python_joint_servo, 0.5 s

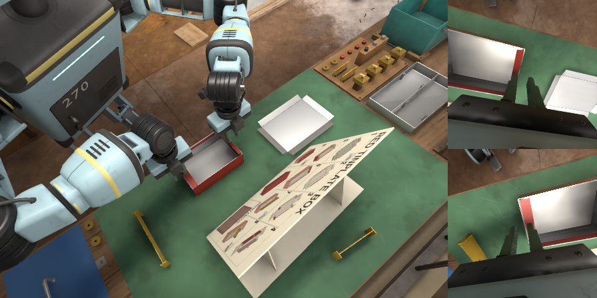R joints 120 25 -103 109 -92 77 -73, 441 -71 69, 2 1 -100, 39 92 1, 22. L joints 109 27 -87 94 82 -92 46, 517 108 79, 0 2 -100, 37 93 2, 20. Torso joints 402. Base. Camera 767 -235 725, -33 39 -86, 85 51 -10
right.servo_j([2.094, 0.444, -1.801, 1.908, -1.608, 1.349, -1.276])
right.gripper.move(0.022)
left.servo_j([1.899, 0.463, -1.511, 1.646, 1.430, -1.598, 0.795])
left.gripper.move(0.020)
torso.move(0.402)
base.move(0.000, 0.000, 0.000)

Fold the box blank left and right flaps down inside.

right.servo_j([2.089, 0.434, -1.810, 1.899, -1.605, 1.358, -1.276])
right.gripper.move(0.023)
left.servo_j([1.897, 0.445, -1.503, 1.645, 1.442, -1.594, 0.802])
left.gripper.move(0.023)
torso.move(0.401)
base.move(0.000, 0.000, -0.001)
